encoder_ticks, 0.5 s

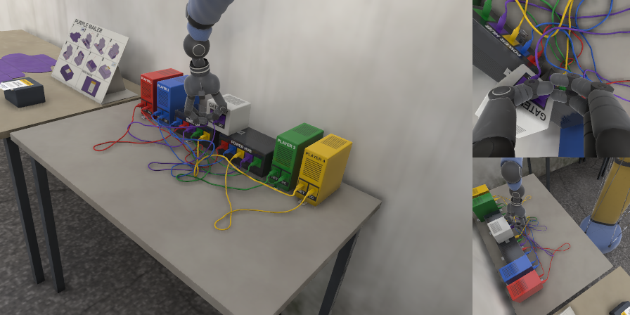R joints 75 77 -101 92 -56 -17 14, 657 -743 137, 19 -18 -97, 5 98 -17, 0, tips 0 -7 159, 15 8 161, -15 9 161. Torso joints 920. Base. Camera -517 -733 673, 86 -9 -50, -4 -99 11
2897,2928,897,3098,1413,1853,2212,0,0,-7,159,15,8,161,-15,9,161,920,0,0,2048

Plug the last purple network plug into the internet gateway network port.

2896,2930,900,3101,1413,1849,2221,0,0,-12,156,15,10,157,-15,11,157,919,0,0,2048
